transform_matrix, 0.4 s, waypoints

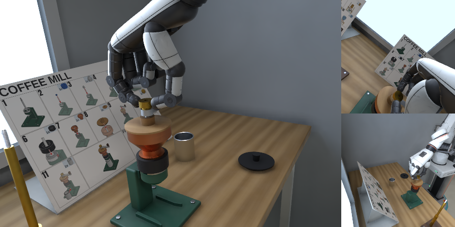R 565 257 1010, 1 0 -100, 99 14 1, 13, tips 25 41 155, 25 88 157, 9 63 99, -14 59 88, -31 58 79. Base. Camera 230 577 1168, 62 -70 -35, -77 -64 -8
matrix: -0.135 0.991 0.007 0.565 0.991 0.135 0.002 0.257 0.001 0.007 -1.000 1.010; gripper: 0.013; thumb: 0.025 0.041 0.155; index: 0.025 0.088 0.157; middle: 0.009 0.063 0.099; ring: -0.014 0.059 0.088; little: -0.031 0.058 0.079
base: 0.000 0.000 0.000

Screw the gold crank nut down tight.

matrix: -0.134 0.991 0.007 0.565 0.991 0.134 0.000 0.257 -0.001 0.007 -1.000 1.010; gripper: 0.009; thumb: 0.009 0.045 0.154; index: 0.040 0.086 0.156; middle: 0.009 0.063 0.098; little: -0.030 0.058 0.080
